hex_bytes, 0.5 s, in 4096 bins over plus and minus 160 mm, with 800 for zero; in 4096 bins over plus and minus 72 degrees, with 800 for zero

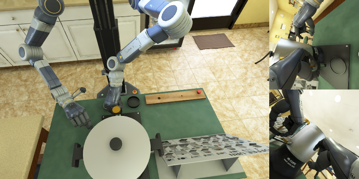R -219 621 240, 47 61 -64, 53 -77 -35, 27, tips 15 18 124, 15 76 125, 6 43 74, -10 40 66, -22 39 60. L -95 646 340, 35 90 -25, 57 0 82, 18, tips 15 -24 124, 15 -69 125, 6 -44 70, -10 -40 62, -21 -40 56. Base. Camera 807, -1 81 59, 100 2 0

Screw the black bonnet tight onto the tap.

804803800800800800B948008008008008008008008008008008008008008008007EF80C800A96800D96F827F47F18008008008008017FF7CA8017FC7D97F67F17D3800800800
